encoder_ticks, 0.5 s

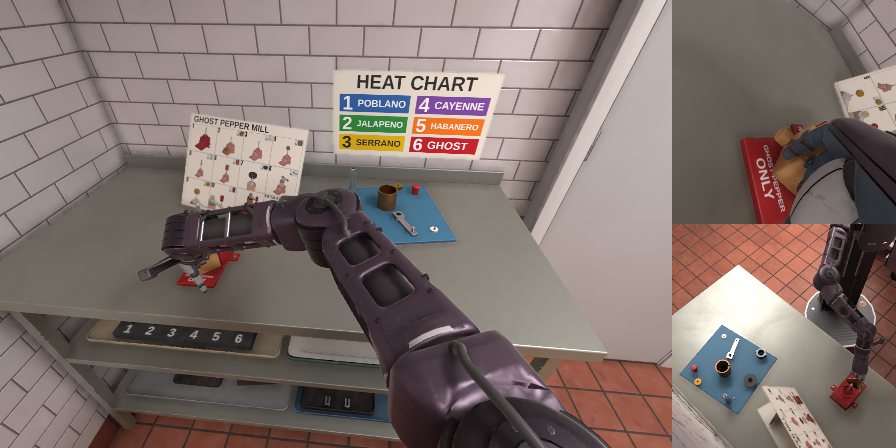R joints 86 30 -103 67 58 -55 60, 667 -182 44, -2 -8 -100, 99 -16 0, 51, tips 13 -3 105, 17 85 105, 5 36 62, -9 34 55, -19 34 49. Torso joints 669. Base. Head -45 37. Camera 116 -60 545, 57 -57 -60, -71 -71 0
3025,2393,872,2807,2702,1424,2731,51,13,-3,105,17,85,105,5,36,62,-9,34,55,-19,34,49,669,0,0,2048,1537,2466

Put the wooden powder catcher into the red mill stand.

3028,2399,871,2815,2692,1406,2754,49,13,-3,105,0,79,103,5,37,62,-9,34,55,-18,34,49,669,0,0,2048,1538,2466
